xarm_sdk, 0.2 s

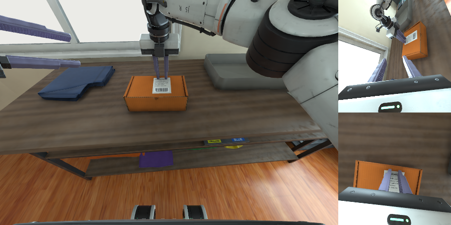R 619 32 895, 25 0 -97, 1 -100 0, 24. L 478 268 1046, 71 -59 -38, -62 -26 -74, 60. Base. Head 0 47. Camera 149 0 1154, 68 0 -73, 0 -100 0
right.set_servo_cartesian([619.4, 31.5, 895.0, -179.9, -14.4, 0.6])
right.set_gripper_position(159)
left.set_servo_cartesian([478.3, 268.3, 1046.0, -117.4, -33.3, -113.8])
left.set_gripper_position(400)
base.move(0.0, 0.0, 0.0)
head.move(-0.1, 47.0)

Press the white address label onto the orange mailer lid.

right.set_servo_cartesian([612.5, 31.6, 901.0, -180.0, -13.8, 0.7])
left.set_servo_cartesian([478.9, 268.0, 1045.1, -117.4, -33.3, -113.3])
head.move(-0.2, 46.8)
